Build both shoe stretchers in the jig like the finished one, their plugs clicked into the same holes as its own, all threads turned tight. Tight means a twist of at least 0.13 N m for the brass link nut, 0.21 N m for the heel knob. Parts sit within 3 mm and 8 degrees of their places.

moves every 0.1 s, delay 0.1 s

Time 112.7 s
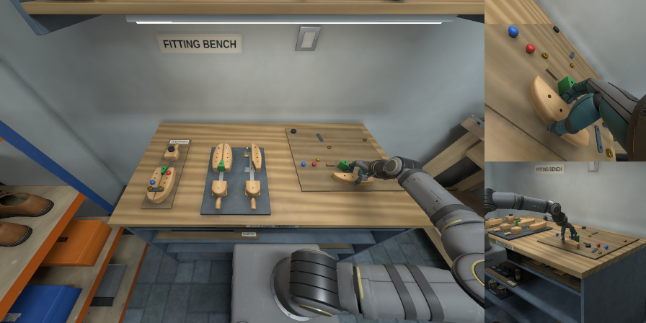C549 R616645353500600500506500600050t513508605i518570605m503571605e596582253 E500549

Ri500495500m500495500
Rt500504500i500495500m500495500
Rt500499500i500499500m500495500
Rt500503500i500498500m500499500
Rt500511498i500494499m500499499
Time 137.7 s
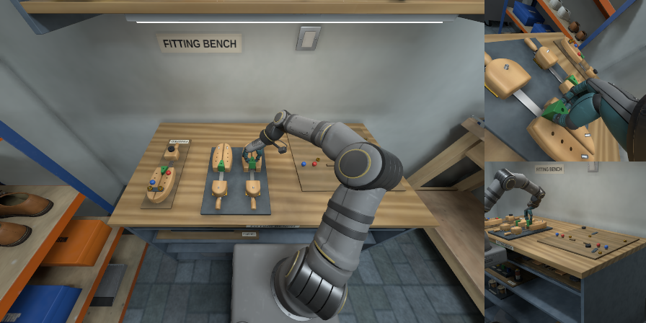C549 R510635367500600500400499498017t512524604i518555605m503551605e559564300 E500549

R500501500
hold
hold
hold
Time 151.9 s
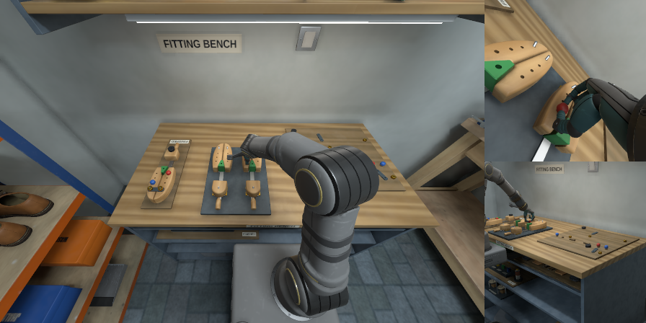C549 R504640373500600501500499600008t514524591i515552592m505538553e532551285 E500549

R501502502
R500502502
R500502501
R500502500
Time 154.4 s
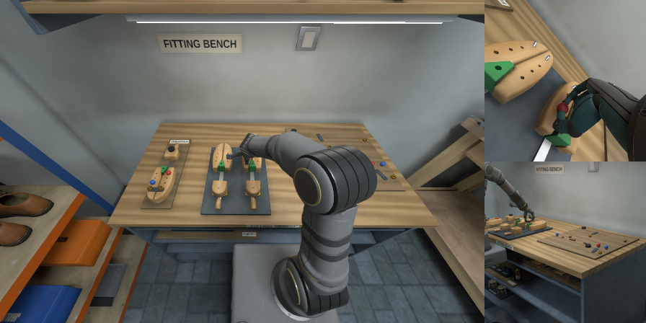C549 R504640373500600500501500600008t514524590i515552592m505538553e532552286 E500549

hold
R499501500
hold
R500502499
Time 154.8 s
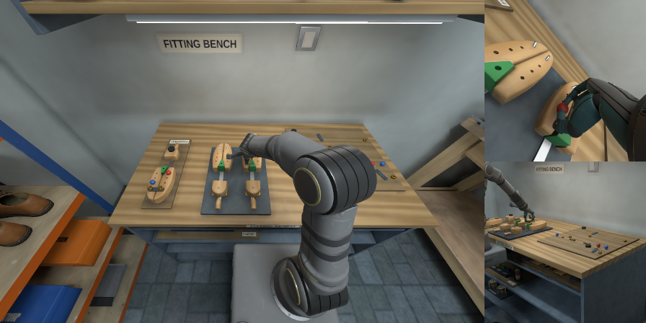C549 R504641373500600500501500600008t514524590i515552592m505538553e532552286 E500549

hold
R501502499
R502502499
R502503500
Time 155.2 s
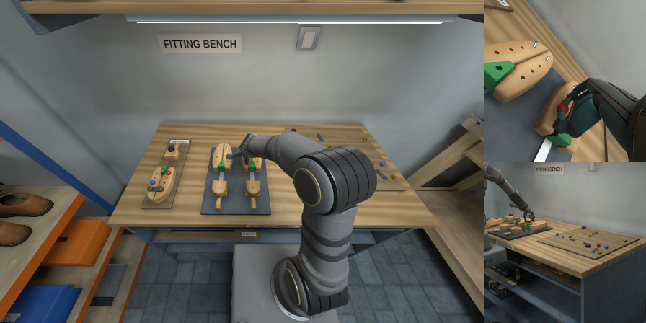C549 R504641373500600500501500600008t514524590i515552592m505538553e531552286 E500549

R501503501
hold
hold
hold
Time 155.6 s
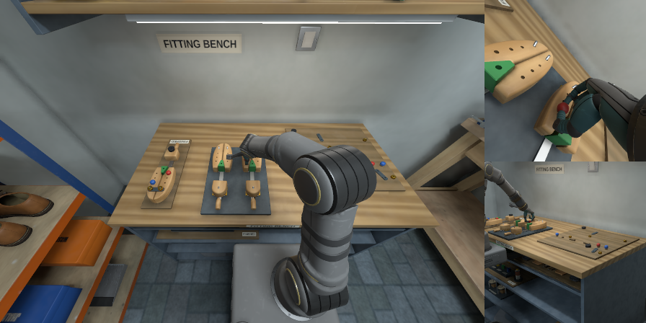C549 R504641373500600500501500600008t514524590i515552592m505538553e531552286 E500549

R501500500
R501497500
R501494500
R501493501
R500494501
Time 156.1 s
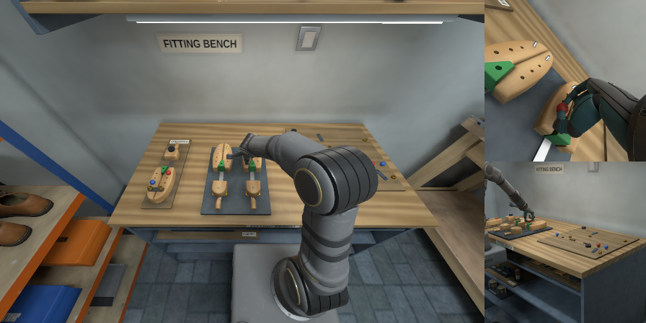C549 R504640373500600499501500600008t514524590i515552592m505538553e532551285 E500549

hold
hold
R501500500
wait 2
R501503500
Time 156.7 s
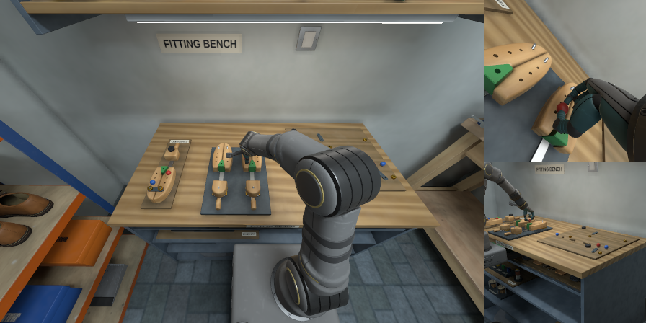C549 R504639373500600500501500600008t514524590i515552592m505538553e532551285 E500549

R502506499500499501500
R502507499
R501505500
hold
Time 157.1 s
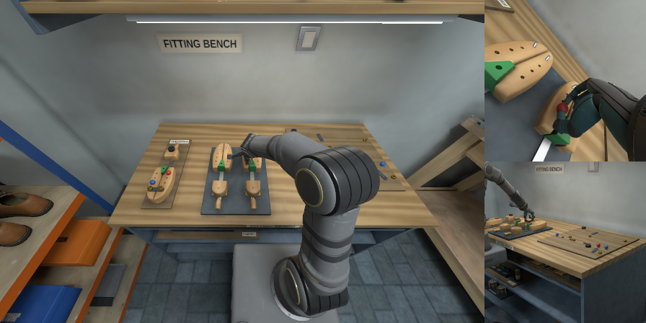C549 R504640373500600500500500600008t514524590i515552592m505538553e532551285 E500549

R499502501
hold
R500502499
R502502498
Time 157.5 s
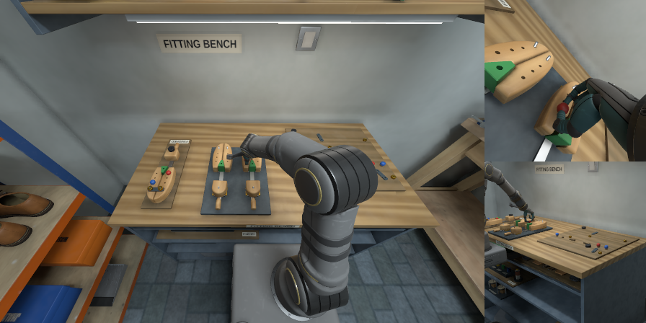C549 R504641373500600500500500600008t514524590i515552592m505538553e532552286 E500549

hold
R503500500
R503500502
R502500503
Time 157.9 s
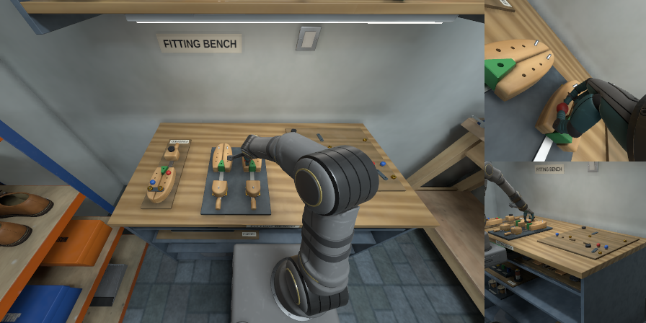C549 R504641372500600500500500600008t514524591i515552592m505538553e532551285 E500549

R500500503
R499500502
R498500501
R499500500501500500500
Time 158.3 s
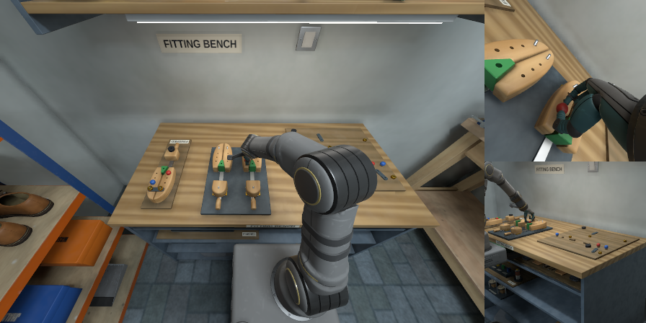C549 R504641373500600499500501600008t514524591i515552592m505538553e532552286 E500549

R499500499
R501500499
R502501500t502507497
R502501501
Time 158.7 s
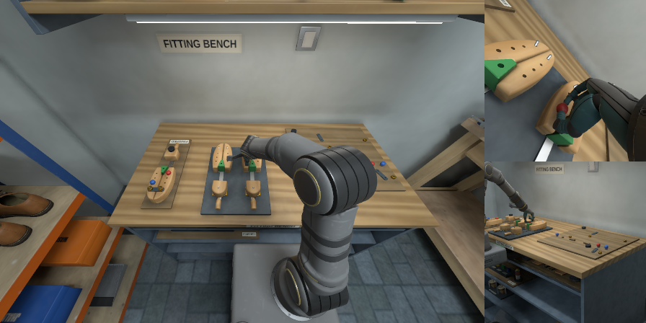C549 R504642373500600500500500600008t514524591i515552592m505538553e531552285 E500549

hold
hold
hold
Rt501512494i502488493m500500501
Rt502519489i504482488
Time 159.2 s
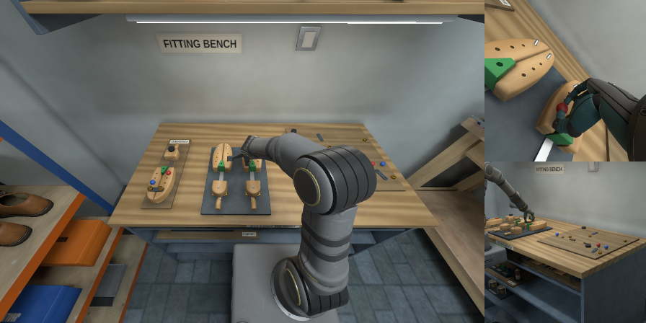C549 R504642373500600500500500600008t515524591i515552592m505538553e531552286 E500549

Rt502522488i505480486
R500501500t502523487i505479485
R500502500m500500499
R501503500t502523486
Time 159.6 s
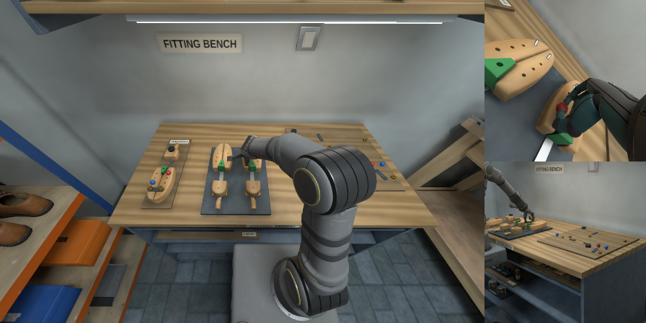C549 R504642373500600500500500600008t516525591i515552592m505538554e531552286 E500549

R501505501
R501506501
R501508501
R501509501
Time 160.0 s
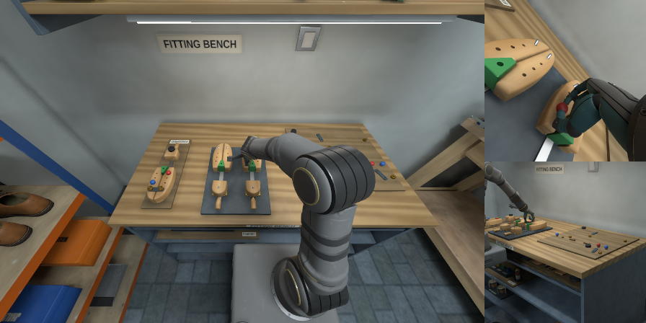C549 R504642373500600501500499600007t516525590i515552592m505538553e531552286 E500549

R501510501
R501511501
R501512501
hold
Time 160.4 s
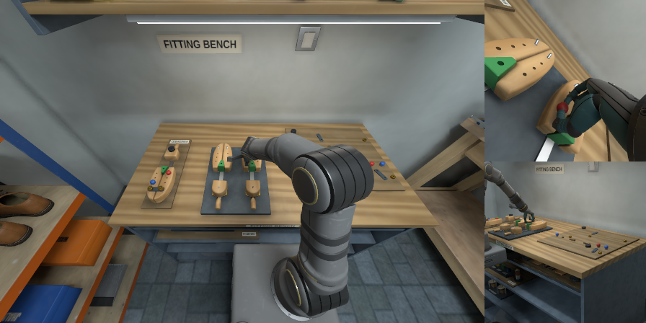C549 R504643373499600501500499600007t515525590i515552592m505538553e531552287 E500549

R501512501
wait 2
R501509501t501518492i504481489
R501506501t501516493i504483491
R501503501t501513495i503485493
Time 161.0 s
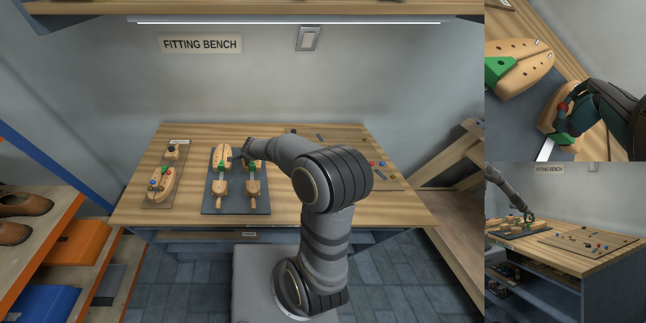C549 R504643373499600501500499600007t515525589i515553592m505538553e531552287 E500549

R501500501t501512496i503486494
R501499501t500511496i502488494
R500498501t500510496i501488494
Ri500489494
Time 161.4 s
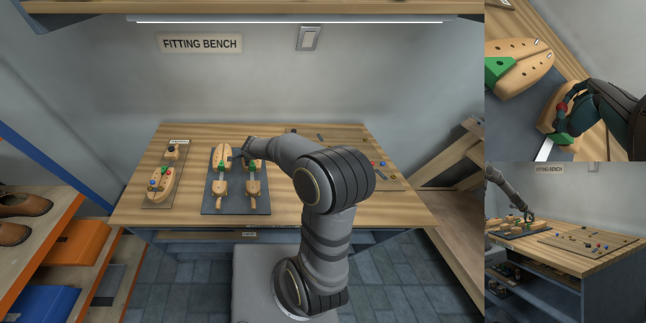C549 R504642373500600500500500600008t515525590i515552592m505538553e531552286 E500549

Ri502490495
Rt501509496
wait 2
Rt501505499i501495498
Rt500501500i500499500
R501499500t500499500i500501500
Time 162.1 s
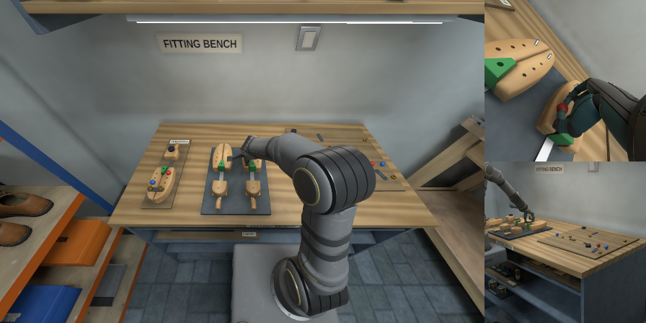C549 R504642373500600500500500600008t515524591i515552593m505538553e531552286 E500549

R501499500t500498500i500502500
Rt500497499i500502499
Rt499497500i499503500
Rt499495500i499507499m500499504
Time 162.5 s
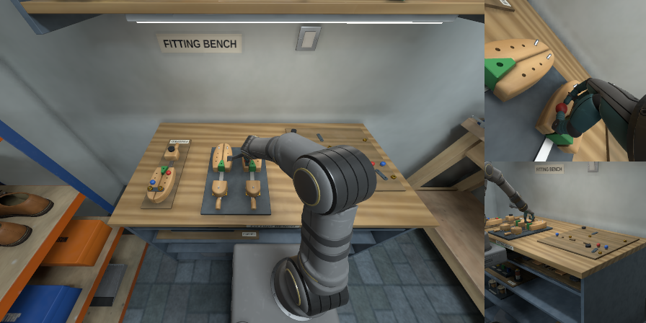C549 R504642373500600500500500600011t515522591i515554593m505538553e531552286 E500549

Rt499497500m500499506
Rm500499506
Ri500501500m500500505
Rm500500504
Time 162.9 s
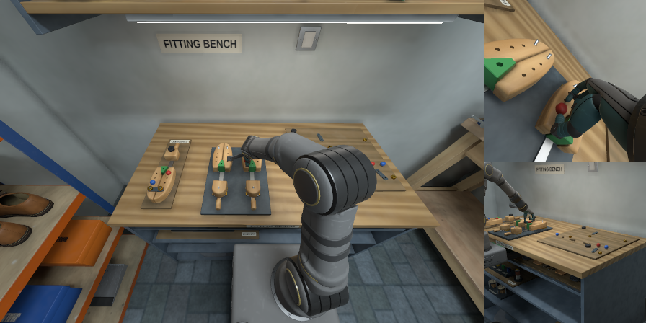C549 R504642373500600500500500600017t514518590i514561592m505536558e531552286 E500549

R501499500
R501497500
R501494500
R503491500
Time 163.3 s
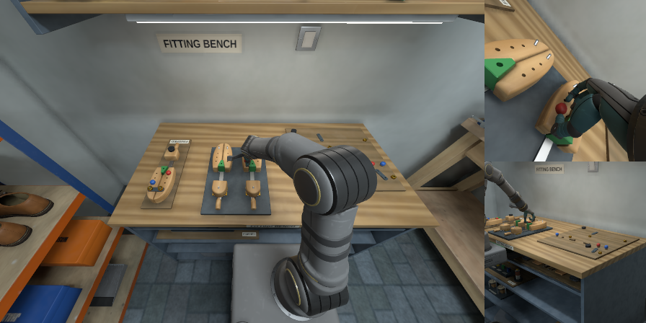C549 R504641373500600500500500600017t514518590i514561592m505536562e532552285 E500549

R507488500500502500500
R520487499500505500500
R536489498500509500500
R553492497499512500500
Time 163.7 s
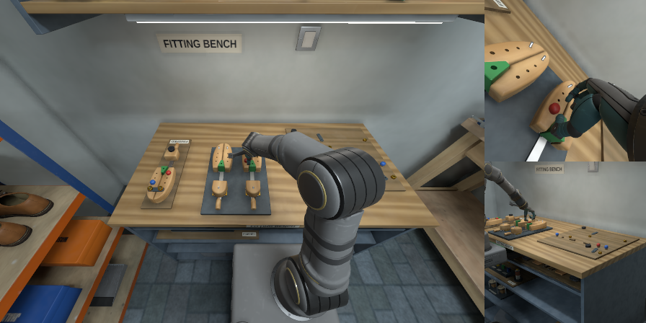C549 R507638372500600500503500600017t514518590i514561592m505536562e533550283 E500549

R567494496499515500500
R575495495500517500500
R578497495500518500500
R578498495500519499500
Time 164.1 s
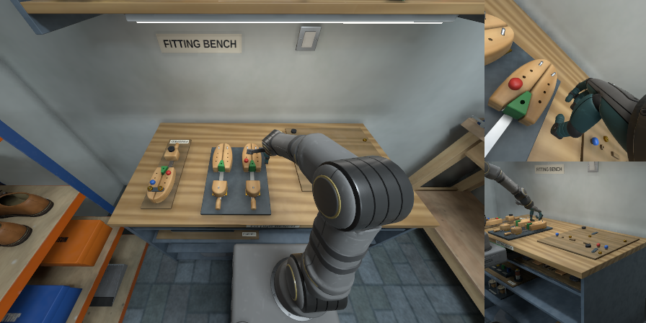C549 R529635371500600500520500598017t514518590i514561592m505536562e537549278 E500549

R578499495500519499500
R579500495500519500500
R579500495500518500500
R579501495500518500500
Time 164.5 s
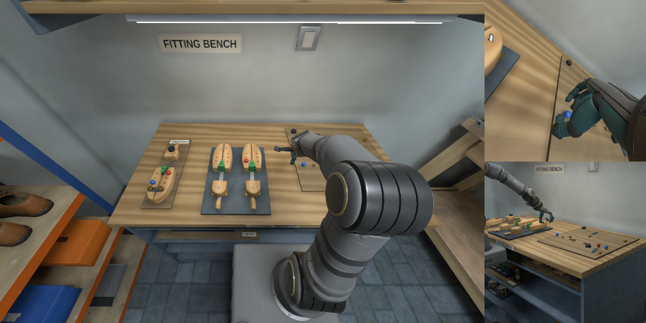C549 R557635369500600500543500590017t514518590i514561592m505536562e540548277 E500549

R578502495500518499500
R578503495500519499500
R578503495500518499500
R578504495500518500500
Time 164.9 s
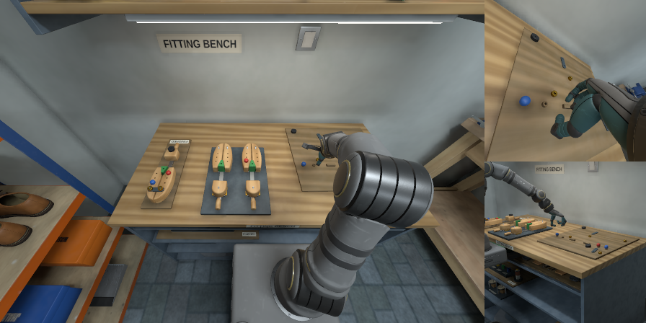C549 R586635367500600500562500578017t514518590i514561592m505536562e545550282 E500549

R578505494500518500500
R578507495500519500500
R578508495500519499500
R577510495500518499500e535527522
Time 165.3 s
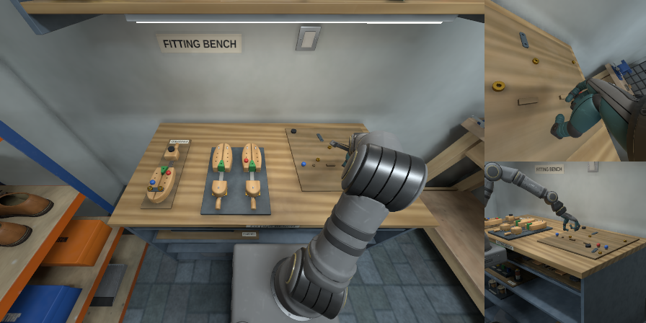C549 R614637365499600500579501562017t514518590i514561592m505536562e554555290 E500549

R576512495500518499500
R572515495500517499500
R563518496500515499500
R547519497501511499500
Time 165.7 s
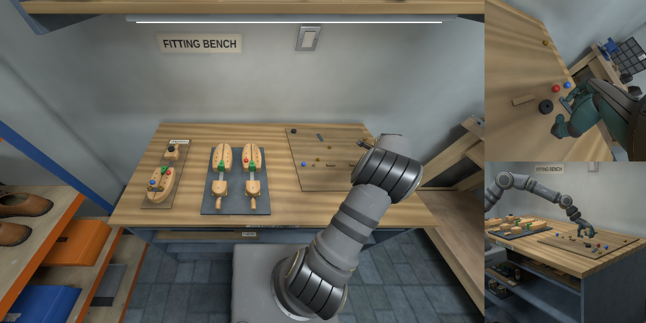C549 R642641362499600500591501542017t514518590i514561592m505536562e567567298 E500549

R529518499501507499500
R514514500
R505507501
hold
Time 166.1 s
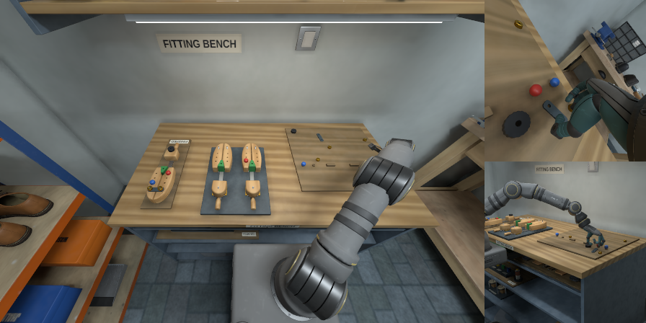C549 R656648361500600500595500532017t514518590i514561592m505536562e575577302 E500549

hold
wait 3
R499500500
R498500500
hold
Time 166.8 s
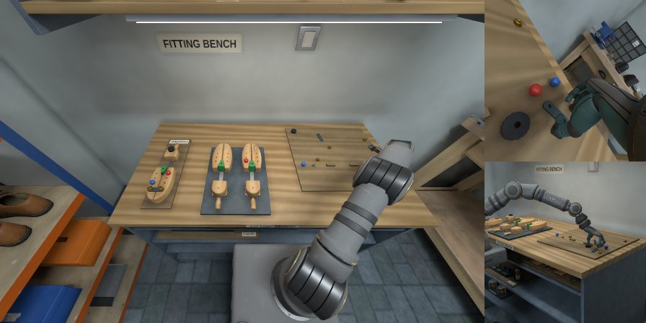C549 R656649361500600500595500532017t514518590i514561592m505536562e575577302 E500549

hold
R500499500
hold
R500500500
R500506500500501500500
R500513499
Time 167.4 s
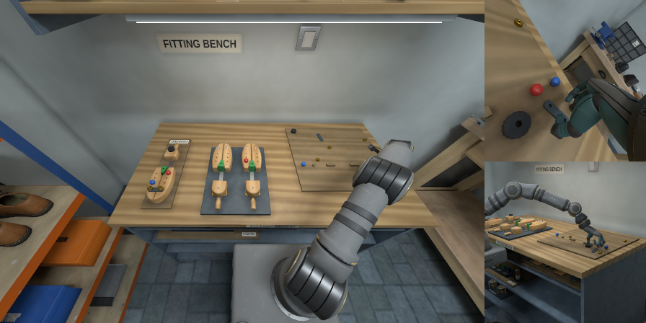C549 R656649361500600500595500532017t514518590i514561592m505536562e575577302 E500549

R500515500
R500513500
R500507500
hold
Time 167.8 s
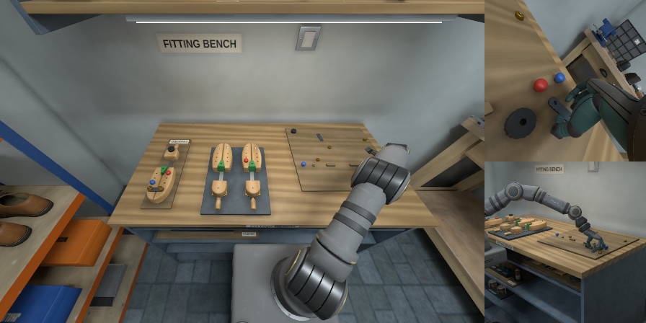C549 R656653361500600500595500531017t514518590i514561592m505536562e575579303 E500549

hold
R500501500t500503500i500497500
Rt501505500i501495500
hold
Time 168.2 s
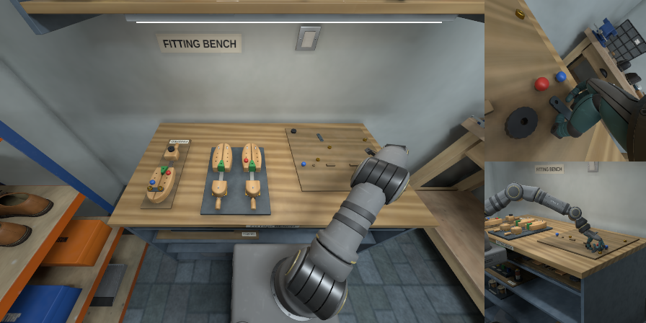C549 R656654361500600500595500531016t514520590i514560592m505536562e575579303 E500549

Ri501495500
Rt500502500i500495500
Ri500495500
Rt500502500i500495500
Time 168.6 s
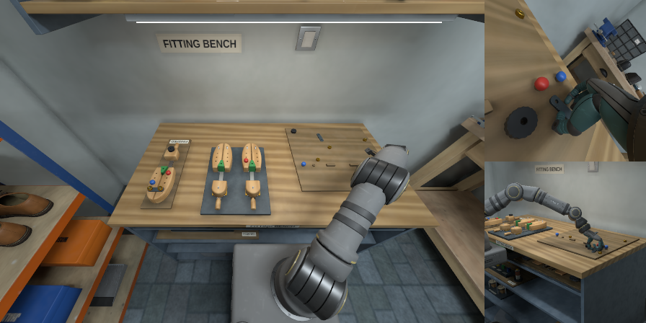C549 R656654361500600500595500531009t514524590i515554591m505536562e575579303 E500549

R499500500t500497500i501495500
Ri501497500
Rt500502499i500499499
Rt500506498i500497498m500500498
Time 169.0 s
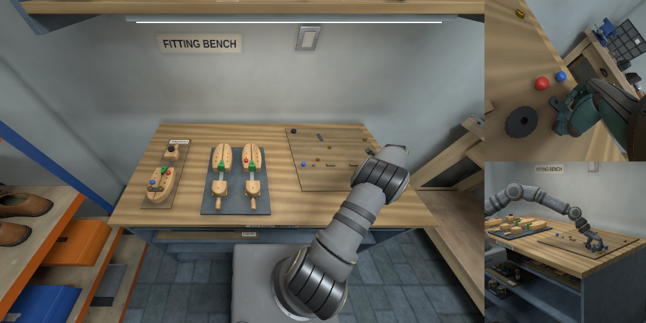C549 R656654361500600500595500531009t514522590i515550592m505536562e575579303 E500549

Rt501507498i501496498m500500497
hold
Rt500506498i501494497m500500497
hold
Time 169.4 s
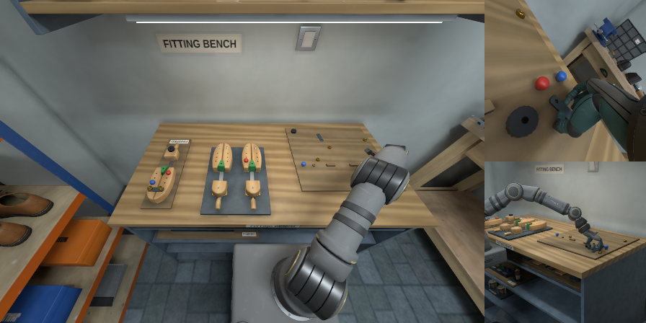C549 R656654361500600500595500531006t515525590i516551591m505536559e575579303 E500549

R500501500m500500497
hold
hold
R500497500m500500498
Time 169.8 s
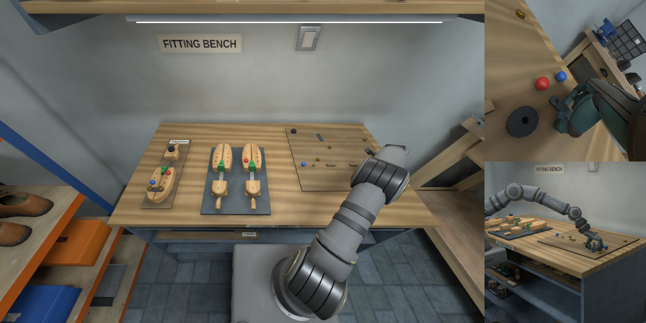C549 R656654361500600500595500531006t514525590i515551591m505536556e575579303 E500549

R500494500
R499489501
R495484502500499500500i501493497m500501498
R484478504499496500500
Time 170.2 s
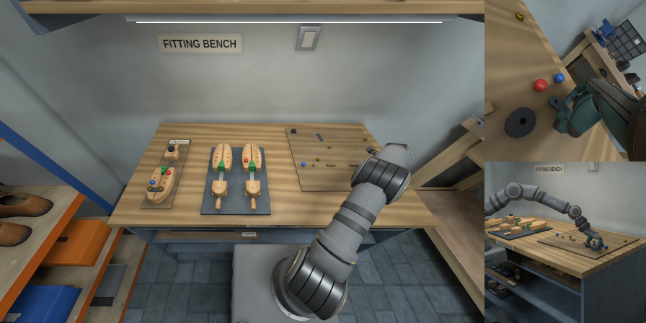C549 R655652361500600500595500531006t514525591i515551591m505537554e575578303 E500549

R471473506499493500500
R453472510500488501500
R439474513500485501500
R429478516500482501500
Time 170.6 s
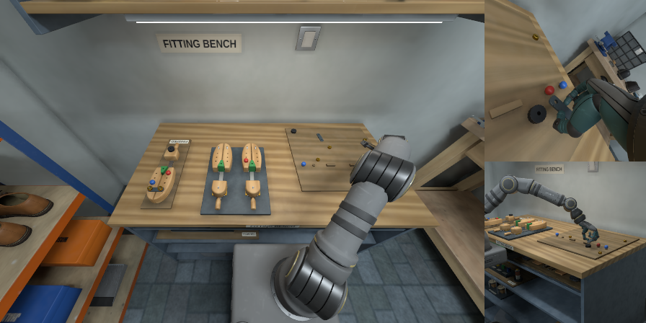C549 R643642364500600500591500541007t514525591i515551592m505537553e569570300 E500549

R425481517500481500500
R424485517500481500500
R424488516500481500500
R424490516499481501500
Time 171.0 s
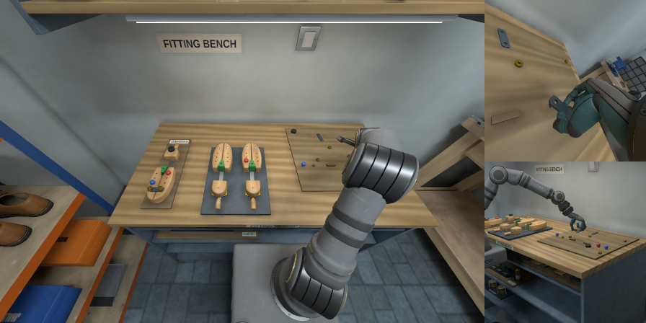C549 R617636370500600500579499561007t514525591i515551592m505537553e557559294 E500549

R423492517499480501500
R423493517499480501500
R423494517500480501500
R424495516500481501500
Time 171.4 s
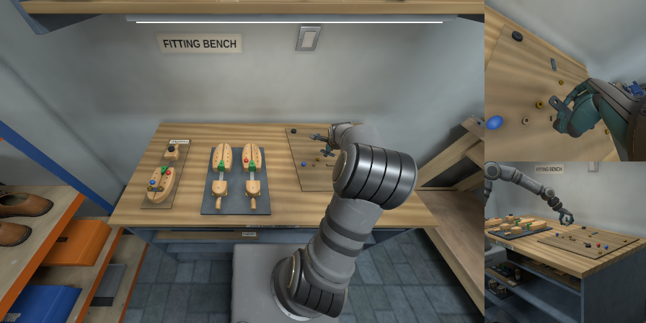C549 R588633376500600500562500579007t514525591i515551592m505537553e548553288 E500549

R424496516500481501500
R424497517500481501500
R424498517500480500500
R424499517500480500500
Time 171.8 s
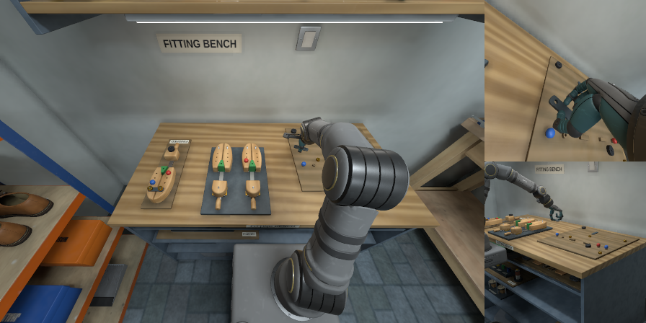C549 R560631382500600500541500591007t514525591i515551592m505537553e543552287 E500549

R423500516500480500500
R424501516500481501500
R425503516500481501500
R432504515500483501500e492510519
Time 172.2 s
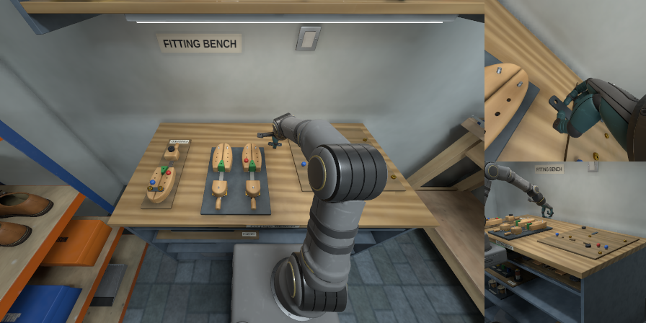C549 R532632388500600499517500599007t514525591i515551592m505537553e538553290 E500549

R441506513500485501500e493511518
R458506509500489501500e495509515
R473507506501493501500e495507510
R487504503501496500500
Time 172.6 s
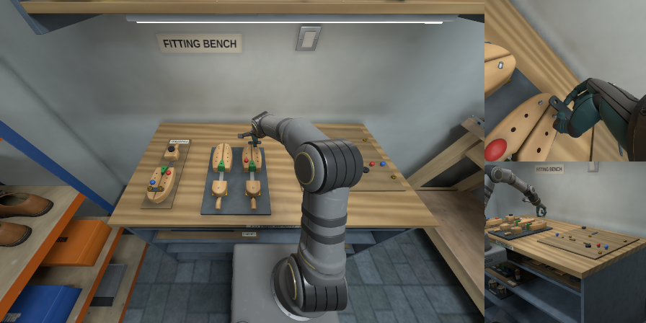C549 R512634393500600499499501600007t514525591i515551592m505537553e535557296 E500549

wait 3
R501500500
hold
R501500500
R502500500
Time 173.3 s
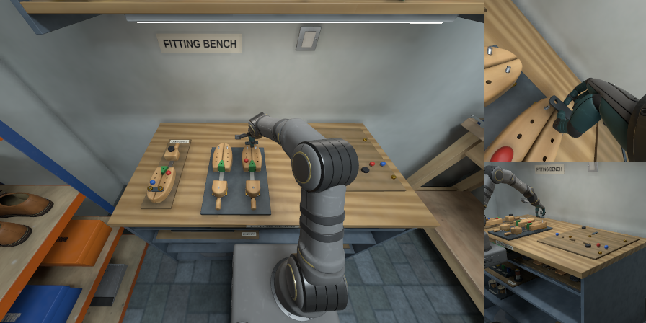C549 R510635393500600500497500600007t514525591i515551592m505537553e535558298 E500549

hold
hold
hold
R501502499499500502500
R501505499499500504500
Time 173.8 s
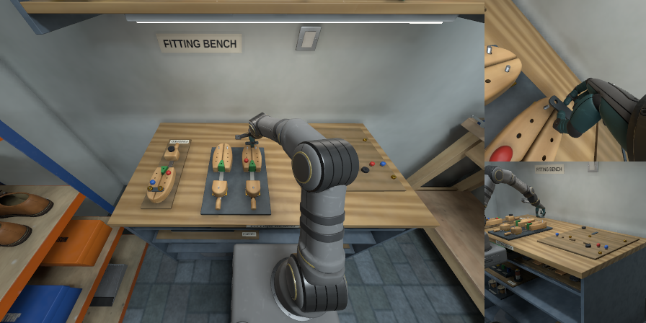C549 R510635393500600500497500600007t514525591i515551592m505537553e535558298 E500549

R501507499499501505500
R500507500499501506500
R501506500499500505500
R501506500499500504500
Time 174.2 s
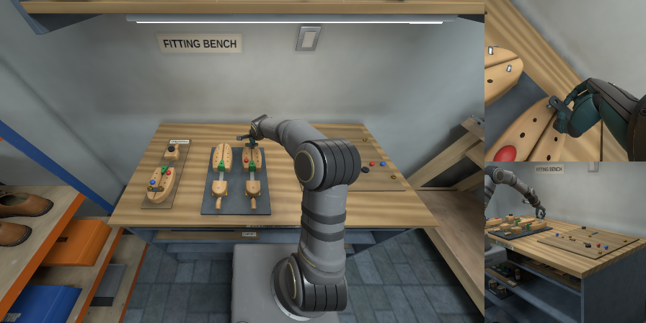C549 R510637393494600499498501600007t514525591i515551592m505537553e536558298 E500549

R501505500
R500504500
R500502499500500501500
R501501499
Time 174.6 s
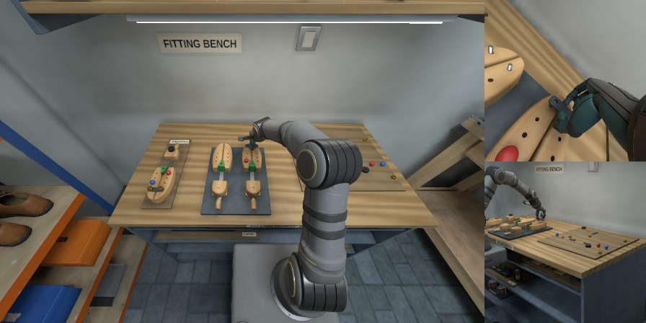C549 R510639393491600498498502600007t514525591i515551592m505537553e537559299 E500549

hold
R501500501
hold
R500501501
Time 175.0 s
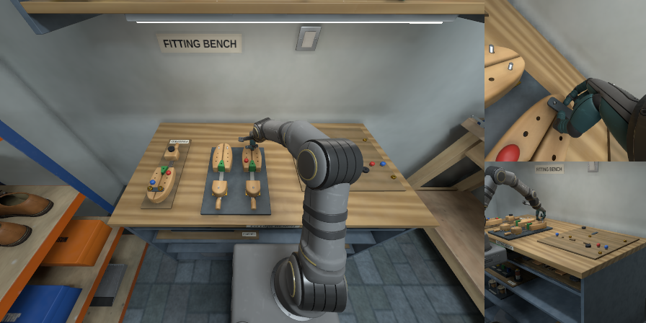C549 R510640393490599498497502600007t514525591i515551592m505537553e538559299 E500549

hold
R499501500
R500501500
R501501499
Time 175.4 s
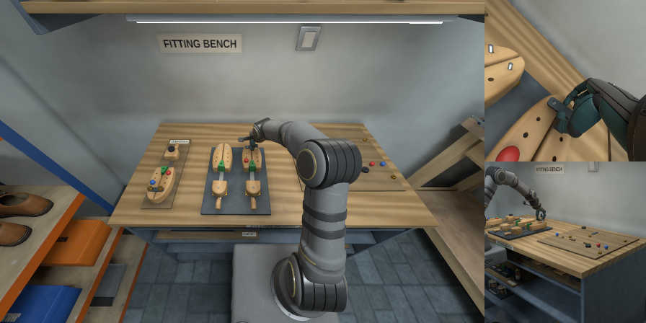C549 R510640393490599498498502600007t514525591i515551592m505537553e538559300 E500549

hold
R501500500
hold
hold
